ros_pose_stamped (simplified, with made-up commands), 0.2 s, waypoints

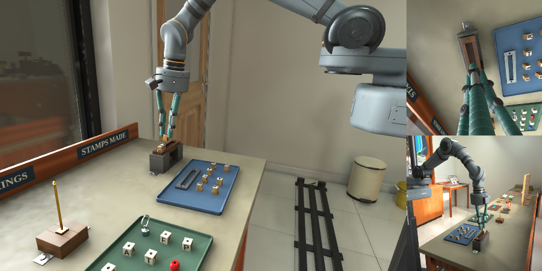R 645 164 117, 11 3 -99, -74 -67 -10, 16. Base. Camera 166 732 342, 49 -82 -30, -85 -53 4
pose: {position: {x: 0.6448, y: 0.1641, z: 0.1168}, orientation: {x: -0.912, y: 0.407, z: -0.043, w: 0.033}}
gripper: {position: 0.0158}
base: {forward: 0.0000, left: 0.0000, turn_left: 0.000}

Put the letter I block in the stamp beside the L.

pose: {position: {x: 0.6498, y: 0.1619, z: 0.1032}, orientation: {x: -0.911, y: 0.407, z: -0.047, w: 0.034}}
gripper: {position: 0.0100}
base: {forward: 0.0001, left: -0.0002, turn_left: 0.000}
